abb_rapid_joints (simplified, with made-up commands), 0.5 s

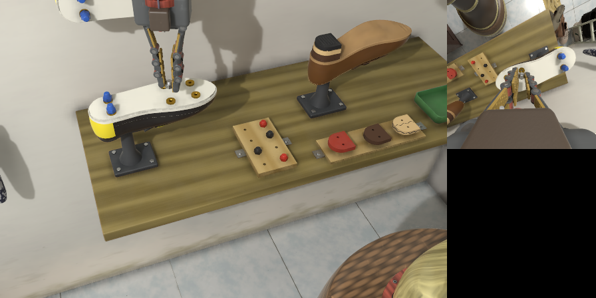R joints -14 17 28 82 0 53 -137, 624 149 227, -1 0 -100, 49 87 0, 14. Torso joints 245. Camera -60 391 787, 61 -32 -72, -45 -89 1
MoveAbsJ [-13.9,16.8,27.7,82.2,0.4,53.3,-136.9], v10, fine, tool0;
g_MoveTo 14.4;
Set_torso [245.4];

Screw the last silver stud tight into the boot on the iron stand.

MoveAbsJ [-14.0,18.2,29.0,82.4,0.4,50.3,-136.8], v60, fine, tool0;
g_MoveTo 9.2;
